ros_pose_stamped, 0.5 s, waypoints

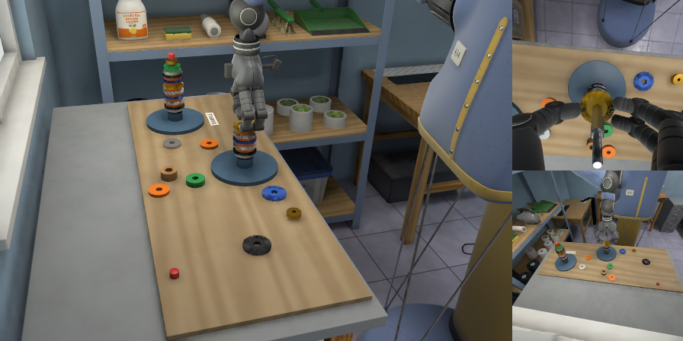R 614 -134 137, 0 1 -100, -18 98 1, 47, tips 0 -37 160, 15 32 161, -15 32 161. Base. Camera 732 974 668, -11 -85 -51, -99 12 2
pose: {position: {x: 0.6139, y: -0.1338, z: 0.1368}, orientation: {x: -0.091, y: 0.996, z: 0.004, w: 0.002}}
gripper: {position: 0.0467}
thumb: {thumb_x: 0.0000, thumb_y: -0.0369, thumb_z: 0.1601}
index: {index_x: 0.0152, index_y: 0.0322, index_z: 0.1606}
middle: {middle_x: -0.0152, middle_y: 0.0323, middle_z: 0.1606}
base: {forward: 0.0000, left: 0.0000, turn_left: 0.000}

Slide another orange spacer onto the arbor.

pose: {position: {x: 0.6194, y: -0.1324, z: 0.2264}, orientation: {x: -0.104, y: 0.995, z: 0.001, w: 0.002}}
gripper: {position: 0.0508}
thumb: {thumb_x: 0.0000, thumb_y: -0.0366, thumb_z: 0.1613}
index: {index_x: 0.0152, index_y: 0.0362, index_z: 0.1626}
middle: {middle_x: -0.0152, middle_y: 0.0363, middle_z: 0.1626}
